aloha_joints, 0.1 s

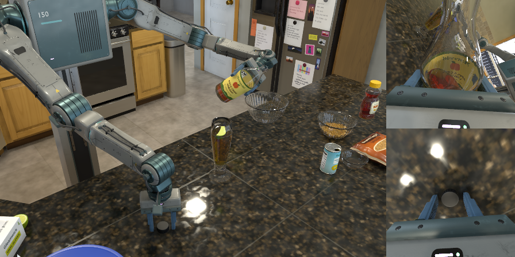R joints 54 -14 30 -9 -84 -135, 753 -55 13, 0 0 -100, -53 -85 0, 53. L joints 4 62 68 -43 97 -46, 473 546 207, 17 -95 -24, -55 -30 78, 88. Torso joints 915. Camera 1373 -428 771, -67 54 -51, 63 78 -1
[0.067, 1.088, 1.182, -0.742, 1.700, -0.799, 0.80, 0.935, -0.251, 0.518, -0.149, -1.464, -2.359, 0.48, 0.915]

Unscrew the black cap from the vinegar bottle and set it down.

[-0.169, 1.189, 1.155, -0.542, 1.653, -0.914, 0.71, 0.925, -0.253, 0.568, -0.152, -1.505, -2.365, 0.48, 0.915]
